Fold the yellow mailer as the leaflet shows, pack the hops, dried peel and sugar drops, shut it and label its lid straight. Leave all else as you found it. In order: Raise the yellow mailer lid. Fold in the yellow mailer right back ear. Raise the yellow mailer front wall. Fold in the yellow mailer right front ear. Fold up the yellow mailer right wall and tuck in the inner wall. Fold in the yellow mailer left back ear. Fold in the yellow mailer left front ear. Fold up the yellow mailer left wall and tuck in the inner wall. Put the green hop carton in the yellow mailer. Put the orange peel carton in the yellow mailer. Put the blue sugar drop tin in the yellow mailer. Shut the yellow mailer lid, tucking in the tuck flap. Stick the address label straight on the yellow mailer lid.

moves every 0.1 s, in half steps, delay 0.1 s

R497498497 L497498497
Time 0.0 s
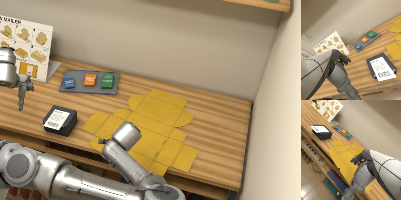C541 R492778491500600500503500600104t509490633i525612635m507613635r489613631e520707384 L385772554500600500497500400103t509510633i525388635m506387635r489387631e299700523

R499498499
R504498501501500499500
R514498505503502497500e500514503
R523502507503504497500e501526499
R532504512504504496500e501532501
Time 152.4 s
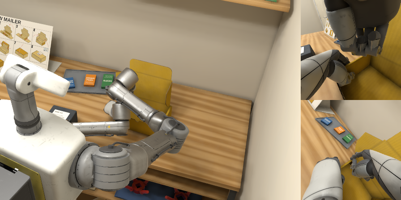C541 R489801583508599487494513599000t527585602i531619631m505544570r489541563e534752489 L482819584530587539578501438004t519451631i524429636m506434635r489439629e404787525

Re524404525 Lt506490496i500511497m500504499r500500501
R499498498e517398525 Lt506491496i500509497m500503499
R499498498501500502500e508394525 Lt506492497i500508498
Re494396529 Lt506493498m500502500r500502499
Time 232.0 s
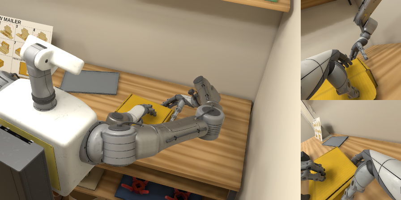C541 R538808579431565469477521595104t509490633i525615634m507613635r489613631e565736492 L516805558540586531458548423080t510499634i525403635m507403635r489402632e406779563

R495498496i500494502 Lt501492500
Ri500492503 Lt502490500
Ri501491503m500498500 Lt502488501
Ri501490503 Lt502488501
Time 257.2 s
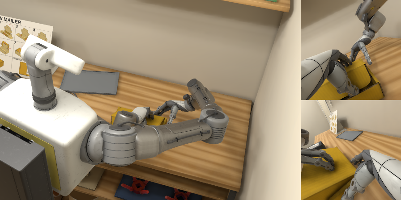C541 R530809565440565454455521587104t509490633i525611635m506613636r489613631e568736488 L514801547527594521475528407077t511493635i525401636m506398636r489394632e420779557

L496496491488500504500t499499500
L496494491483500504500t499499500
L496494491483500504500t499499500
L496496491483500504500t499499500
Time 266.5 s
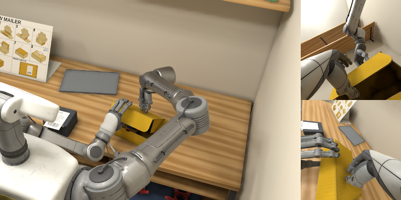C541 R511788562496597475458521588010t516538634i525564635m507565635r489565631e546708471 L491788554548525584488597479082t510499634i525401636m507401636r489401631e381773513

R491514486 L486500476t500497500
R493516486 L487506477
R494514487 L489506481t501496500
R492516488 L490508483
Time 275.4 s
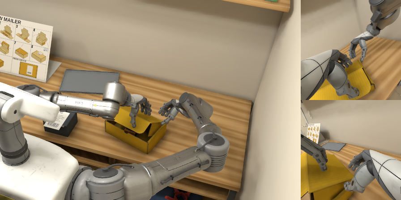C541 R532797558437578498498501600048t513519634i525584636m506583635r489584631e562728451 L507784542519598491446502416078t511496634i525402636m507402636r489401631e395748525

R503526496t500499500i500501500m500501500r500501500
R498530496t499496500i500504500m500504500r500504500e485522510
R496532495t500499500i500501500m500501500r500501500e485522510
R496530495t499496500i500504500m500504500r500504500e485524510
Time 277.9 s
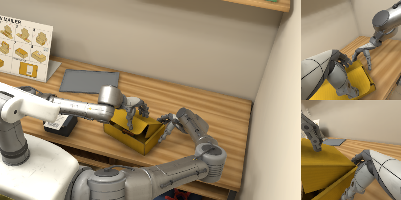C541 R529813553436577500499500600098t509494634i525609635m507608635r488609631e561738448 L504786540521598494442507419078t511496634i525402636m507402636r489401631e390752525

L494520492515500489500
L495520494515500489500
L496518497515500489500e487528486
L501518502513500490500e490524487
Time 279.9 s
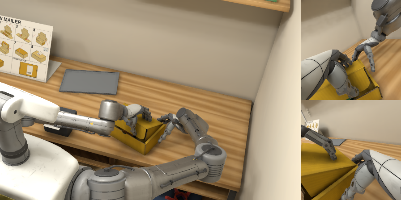C541 R529813553436576500500500600098t509494634i525609636m507608635r488609631e561738448 L508798546529596504443521420077t511496634i525402636m507402636r489401631e390760520

hold
L497500499
L496506497495500504500
Ri501497501 L493510494490500507500t500500499i500498500m499499500r500498500
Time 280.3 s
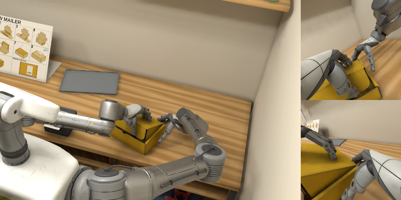C541 R528813553436576500499500600098t509494634i525609635m507608635r488609631e561738448 L508799546528596504443520420078t511496634i525402636m507401635r489401631e390761520

L490506487492500506500
L485500483495500504500t500501500m499499500
L484500481495500504500t499503501i500498500m499498500r500497500
Ri499501500 L485504483493500503500t500502501i500499500m499501500r500499500
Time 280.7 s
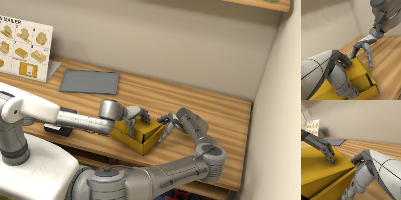C541 R528813553436576500499500600097t509494634i526606636m507608635r488609631e561738448 L506800543525597499443514419081t511497633i525400636m506398635r489400631e390760521

Ri499502499 L490508487492500506500t499505500i500496500m500499500r500496500e503490505
L493508490490500507500t500503500i500498500r500498500
L495510494488500508500t499504500i500497500m500499500r500497500
Ri500501500 L495516494488500508500t500502500
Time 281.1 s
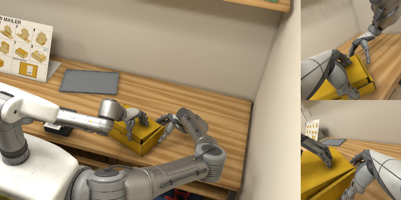C541 R528813553436576500499500600098t509494634i525608635m507608635r488609631e561738448 L504802540521598493442507419089t510501634i525397636m506395635r489396631e389759521

L496520495492500506500
L496520497
L497516499496500502500
Lm500503502
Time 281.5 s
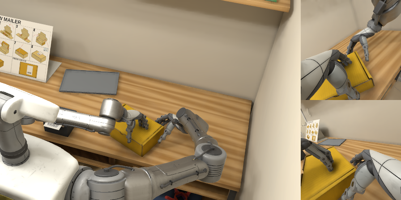C541 R528813553436577500499500600098t509494634i525608635m507608635r488609631e561738448 L504805540518598490442502418092t510503634i525395636m506393634r489395631e390758521

hold
Lm500504502
L496506497m500504502
L496500497
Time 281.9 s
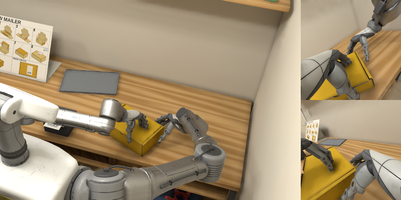C541 R528813553436576500499500600098t509494634i525608635m507608635r488609631e561738448 L504804540518598490442502418092t510503634i525395636m507394635r489395631e390759521

L498494496
L498488496m500505501
L496484497
L496480500m500501500
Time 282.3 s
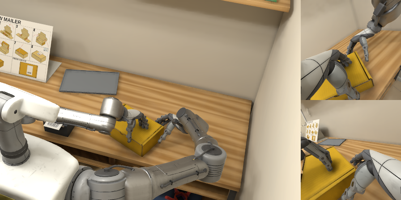C541 R529813553436576500499500600098t509494634i525608635m507608635r488609631e561738448 L504803540517598488442500418090t510503634i525395636m507398636r489395631e391758522

L497486499m500498499
Lm500497499
hold
hold
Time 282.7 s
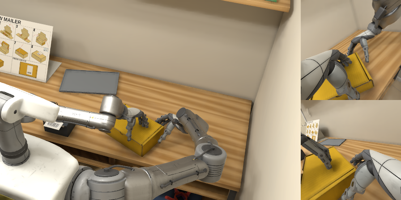C541 R528813553436576500499500600098t509494634i525608635m507608635r488609631e561738448 L504801540517598488442500418090t510503634i525395636m507396635r489395631e391757522

R514462496498498487500 L475462503510494498500t500497500i500503500m500503500r500503500
R530426488497494475500 L449428509519490498500t500496500i500502500m500501500r500506500e460478519
R529408473497494470500 L421436515522488496500t500486501i499507501m500504500e435482517
R517416457497494470500t500501500i500498500m500498500r500499500 L402466522522488496500t500499500i500501500m500502500r500501500e418498508
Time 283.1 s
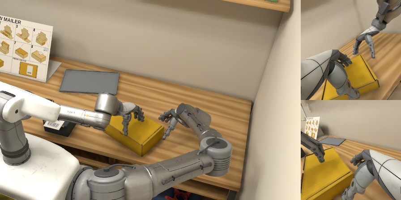C541 R533804552445583497497501600098t509494634i525608635m507608635r488609631e564729447 L498792542519598497446508416085t510500634i525398636m507397635r489399631e386755524

R512420446495494471500t501505500i500495500m500495500r500495500 L393486526521488497500t500499500i500503500m500505500r500502500e407508500
R507428446494494474500t501508500i500492500m500492500r500492500e516400473 L393490526521488497500t500500499i500503499m500505500r500505500e406508494
R503454463497496484500t502510500i500490500m500490500r500489500e506440484 L392490525521488497500i500507500m500505500r500505500e406506489
Rt502510500i500490500m500489500r500489500e500482500 L392492520521488499500t501497500i500509500m500506500r500505500e406506485
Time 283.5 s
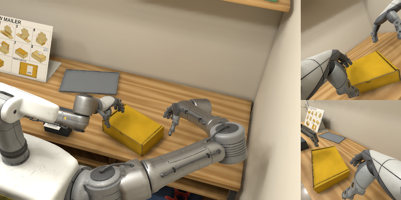C541 R537789541462592494494505600085t510500634i525602636m507602635r488603631e570705440 L476788548522597515454523414076t511495634i525403636m507403635r489403631e367755524

Rt502511500i500489500m500489500r500489500 L390496510521488499500t501496500i500504500m500505500r500505500e405508477
R498498501t502511500i500489500m500489500r500489500 L387498500521488499500t501494500i500504500m500506500r500505500e403510468
Rt502511500i500489500m500489500r500489500 L388502487521488497500t501491500i500504500m500505500r500505500e403512460
Rt502510500i500489500m500489500r500489500 L388506478522488496500t502490500i500506500m500506500r500505500e407512453
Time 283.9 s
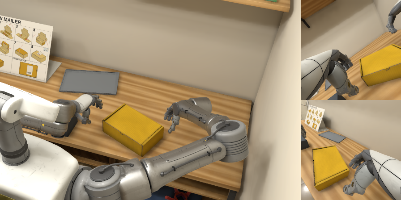C541 R537788541463592493494505600059t512513634i525588636m507588635r488589631e570702440 L453787550521592532462538415064t512490634i525409636m507409635r489409631e347757520

Rt502509500i500489500m500489500r500489500 L390508473522488496500t501496500m500505500r500505500e409510448
Rt501509500i500489500m500489500r500489500 L391510472521488497500t501496500i500505500m500505500r500506500e411508443
Rt501509500i500489500m500489500r500489500 L391510472521488499500t500497500i500505500m500505500r500505500e412502440
Rt501509500i500494500m500495500r500495500 L391510472521488499500t501495500i500506500m500506500r500506500e415494438
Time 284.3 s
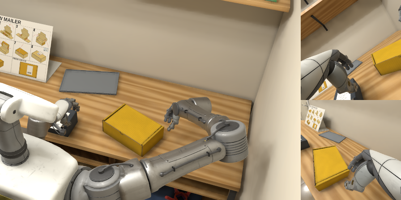C541 R537788541463592493494505600034t514524634i525574636m507574636r488575631e570702440 L430788546521586547471552419050t513483634i525416636m506416635r489415631e326759509

Rt501509500i500494500m500495500r500495500 L392510469521488497500t501493500i500506500m500505500r500505500e416488436
Rt500502499i500497499m500498499r500497500 L400510470521488497500t501496500i500506500m500505500r500505500e424482438
Rt501511496i499490497m500494498r500497500 L436508482t501497500i500505500m500505500r500505500
Rt500500501i500499500m500498500 L476504491504498500500t500497500
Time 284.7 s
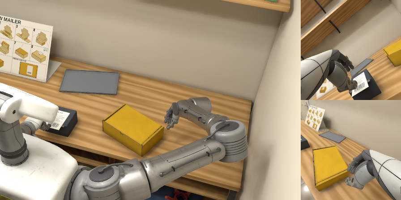C541 R536788541463592493494505600019t516532634i525567635m506568635r488568631e570702440 L409790541518577561478564426037t514477634i525423636m506422635r489422631e309757495

Rt500501500i500500501m500500501 L497502499t500492499i500505499m500502499
Rt500510498i500496499m500498500 Lt500501500i500500499m500501500
Rt500499500i500502500m500501500 Lt500499500i500500499
Rt500498501m500501500 Li500498500
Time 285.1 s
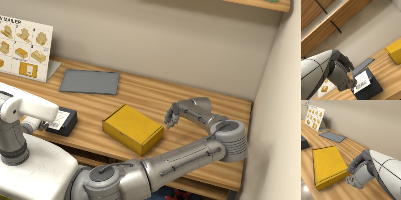C541 R537788541463592493494505600008t517540632i524562634m506566635r489568631e570703440 L408790541518577562479564426030t515473634i525427635m506425635r489424631e306756493

Rm500501500
R498498496
hold
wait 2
L496516497504500498500i500499500r500501500
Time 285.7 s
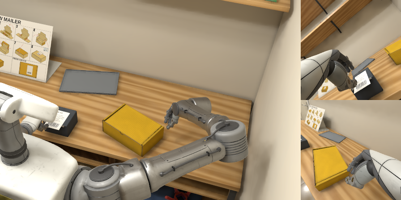C541 R537788540463592493494505600016t516535634i524567635m507567635r489568631e570702440 L408790541518577561479564426031t515473634i525425635m506425635r489424631e306756493

L495536498506500499500t500495499i500501500m500502499r500502500
L495546498508500498500t500499500i500500501m500502500r500501500
L496544500507500497500t500498500i500503500m500503500r500503500e505520491
L496544500507500497500t500499500i500501500m500501500e506518493
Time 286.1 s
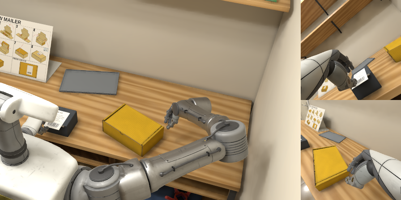C541 R536788540463592493494505600016t516535634i524567635m507567635r489568631e570702440 L407796541518574564479567429028t515470634i525426635m506427635r489426631e307759491

L495542504506500499500t500501501i500502500m500501500r500501500e508518494
L501532515504500500500t500501500i500500501r500501500e511514499
L506522526t500497500i500503500m500501500r500501500e513508509
R499498498 L508512536502500499500t500499500i500502500e514502516
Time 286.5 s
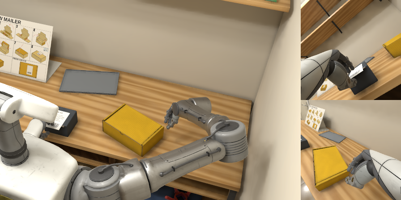C541 R536788540463592493494505600016t516535634i524567635m507567635r489568631e570702440 L407805543519571568480570432027t515471634i525427636m506428635r489428631e308763489

L510504535t500498500i500503499r500503500e513500518
L506498522t500494499i500504499m500502500
L500494504t500498500i500503500m500503500
L498492496t501497500i500504500m500504500r500503500
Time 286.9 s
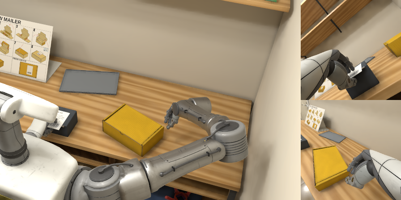C541 R537788541463592493494505600016t516535634i524567635m507567635r489568631e570703440 L409807549519571568480571432022t515469634i525431635m506429635r489431631e310763492

L497492495t500498500i500503500m500505500r500505500
L498492496t500497500i500504500m500505500
L498494496t500497500i500504500m500505500r500505500
Lt500497500i500504500m500504500
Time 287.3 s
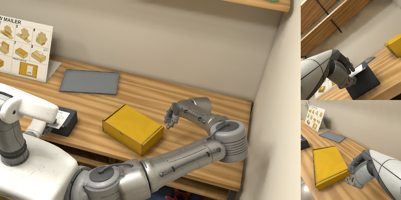C541 R537788540463592493494505600016t516535634i524567635m507567635r489568631e570702440 L408806549520571568480571432014t516465634i525435635m506435635r489435631e310762492

L498496496t500497500i500505500m500505500r500504500
L499494498t500497500i500504500m500505500r500505500
L497494499t500497500i500505500m500505500r500505500
Lt500497500i500505500m500505500r500505500
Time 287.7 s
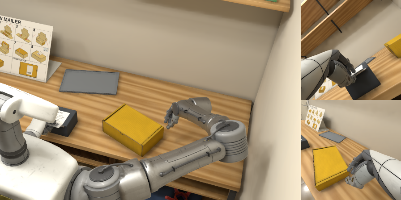C541 R537788540463592493494505600016t516535634i524567635m507567635r489568631e570703440 L408805549519571568480571432005t517461634i525440635m506441635r489440631e310762492

Lt501497500
Lt500499500i500501500m500500499r500503500
Lt500495498i499502499m500501499r500504500
Lt501490496i499504497m500502498
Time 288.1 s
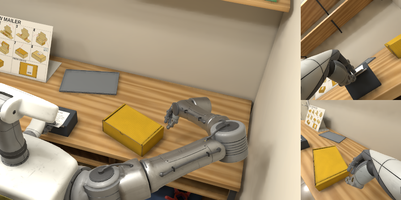C541 R537788540463592493494505600016t516535634i524567635m507567635r489568631e570702440 L408805549519570568480571432001t517460634i525443636m506443635r489445632e309762492

L500496500t501491497r500502499
L503482505t501491497i499505498m500503499r500503499
L503466512t500491498i499504499
L505456515t500492498r500503499
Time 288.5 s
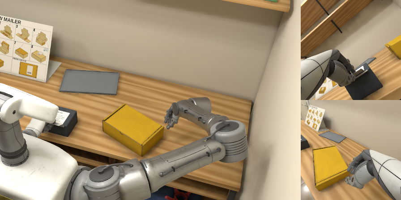C541 R537788540463592493494505600016t516535634i524567635m507567635r489568631e570703440 L408802550519570568480571432000t517458633i525445635m507444635r489447632e309761492

L504454514t500493498e500476518
L503452507t500494498i499505499m500503499e498474519
L501452502t500494498
L498452496t500494498i499505498
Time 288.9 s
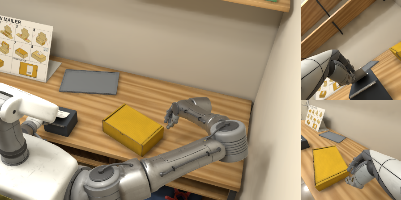C541 R537788541463592493494505600016t516535634i524567635m507567635r489568631e570702440 L409793553519571568480571432000t517457634i525445635m507444635r489449631e309756495

L499452494t500493498i499504498
L498452492t500493497
L498456492t500493497m499503498e496478511
L497472495t500493497
